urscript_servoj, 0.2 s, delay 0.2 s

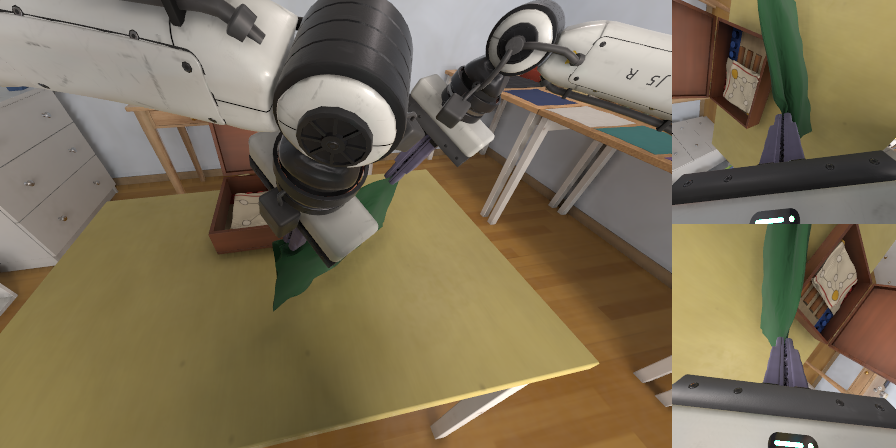R joints 105 40 -90 90 -82 70 -83, 584 -114 174, 35 35 -87, 61 61 50, 3. L joints 120 13 -94 114 94 -100 50, 409 59 175, 45 25 -86, -61 -61 -50, 3. Torso joints 216. Base. Head 0 42. Camera 154 0 432, 74 0 -67, 0 -100 0
servoj([1.8290, 0.6910, -1.5666, 1.5695, -1.4265, 1.2195, -1.4566]) # right
rq_move(250) # right
servoj([2.1016, 0.2300, -1.6450, 1.9891, 1.6368, -1.7399, 0.8748]) # left
rq_move(250) # left
set_torso([0.216])
set_base([0.000, 0.000, 0.0000])
set_head([-0.0008, 0.7313])

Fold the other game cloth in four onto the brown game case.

servoj([1.8294, 0.6917, -1.5669, 1.5706, -1.4278, 1.2192, -1.4560]) # right
rq_move(251) # right
servoj([2.1021, 0.2292, -1.6451, 1.9888, 1.6379, -1.7407, 0.8753]) # left
rq_move(255) # left
set_base([0.000, 0.000, 0.0001])
